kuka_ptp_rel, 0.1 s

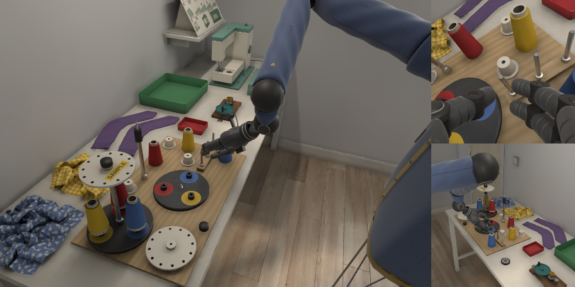R joints 105 17 -122 128 -70 -49 -46, 711 -4 859, 71 9 -70, -24 -90 -36, 18, tips 0 -21 177, 15 20 178, -15 20 178. Torso joints 626. Base. Camera 223 684 1503, 45 -67 -58, -81 -58 4

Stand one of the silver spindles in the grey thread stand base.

PTP_REL {A1 -0.71, A2 0.22, A3 -0.10, A4 -0.91, A5 0.99, A6 -0.42, A7 -1.50}
